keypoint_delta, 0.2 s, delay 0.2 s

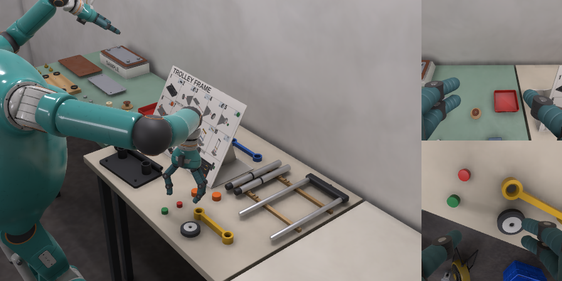R -86 963 1287, -9 97 -21, 93 1 -37, 72, tips 0 -45 146, 12 44 147, -12 44 146. L -380 680 1951, 64 63 43, 55 0 -83, 76, tips 0 47 146, 12 -46 147, -12 -46 147. Base. Camera 1823, 0 52 86, 100 1 0

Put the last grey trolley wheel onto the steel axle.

R516500442494500516488499484t500500500i500500500m500500500 L500500500502500497497500504t500500500i500500500m500500500 B500500500
